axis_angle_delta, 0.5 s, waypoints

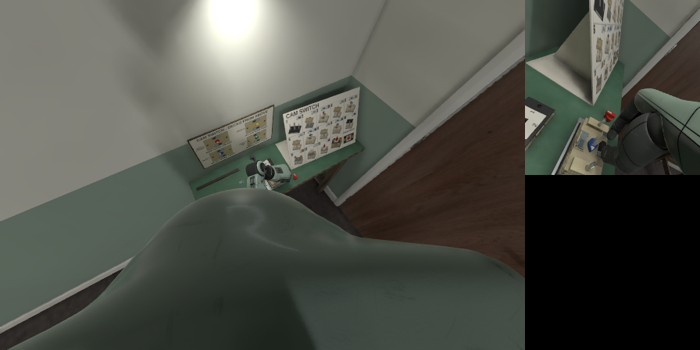R 491 -200 73, 1 -6 -100, 14 -99 6, 3, tips 20 40 148, 22 73 150, 8 52 89, -13 49 79. Camera 92 -14 965, 44 -10 -89, -22 -98 0

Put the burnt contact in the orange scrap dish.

position: 0.1 0.0 -1.0; rotation: -0.20 -0.95 0.25 0.2; gripper: 0.3; thumb: 0.0 0.0 0.0; index: 0.0 -0.1 0.0; middle: 0.0 0.0 0.0; ring: 0.0 0.0 0.0
